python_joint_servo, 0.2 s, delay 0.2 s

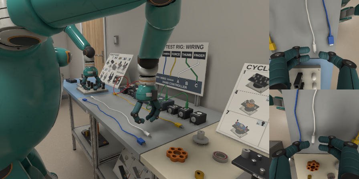R joints 100 76 -110 119 88 -57 58, 387 -270 851, -1 0 -100, 100 8 -1, 20, tips 0 -19 129, 12 18 131, -12 18 131. L joints 118 74 -133 122 91 -44 57, 377 279 858, 2 -3 -100, -100 9 -2, 21, tips 0 20 129, 12 -18 131, -12 -18 130. Torso joints 472. Base. Camera 26 -729 1126, 54 80 -25, 83 -56 1
right.servo_j([1.744, 1.323, -1.918, 2.083, 1.535, -1.000, 1.005])
right.gripper.move(0.020)
right.move_thumb(0.000, -0.019, 0.129)
right.move_index(0.012, 0.018, 0.131)
right.move_middle(-0.012, 0.018, 0.131)
left.servo_j([2.052, 1.289, -2.321, 2.132, 1.587, -0.763, 0.994])
left.gripper.move(0.021)
left.move_thumb(0.000, 0.020, 0.129)
left.move_index(0.012, -0.018, 0.131)
left.move_middle(-0.012, -0.018, 0.130)
torso.move(0.472)
base.move(0.000, 0.000, 0.000)

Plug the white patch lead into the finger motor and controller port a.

right.servo_j([1.746, 1.324, -1.917, 2.084, 1.536, -1.002, 1.005])
right.move_index(0.012, 0.019, 0.131)
left.servo_j([2.024, 1.276, -2.301, 2.110, 1.604, -0.789, 0.992])
left.move_thumb(0.000, 0.019, 0.130)
left.move_index(0.012, -0.019, 0.131)
left.move_middle(-0.012, -0.018, 0.131)
